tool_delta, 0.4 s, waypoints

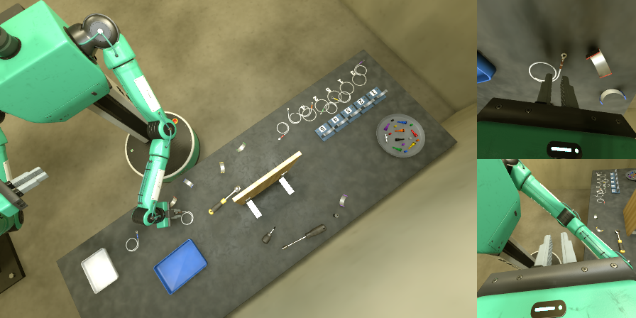R -640 633 109, 52 48 70, 80 -1 -59, 16. L -384 1135 -9, 35 93 4, -13 0 99, 16. Base. Camera 1183, -7 97 22, 100 8 0

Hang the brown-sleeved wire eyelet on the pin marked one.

R501499501500500500500 L521505530 B500500500
